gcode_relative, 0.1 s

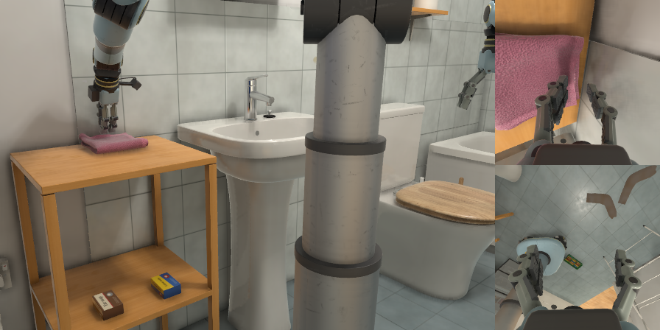R 486 -406 937, 0 0 -100, 0 -100 0, 104. L 537 657 857, 36 29 -89, 58 67 46, 32. Camera -648 70 1075, 96 12 -26, 13 -99 0

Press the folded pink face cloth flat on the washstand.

T2 G91 G1 X3.9 Y-3.3 Z11.8
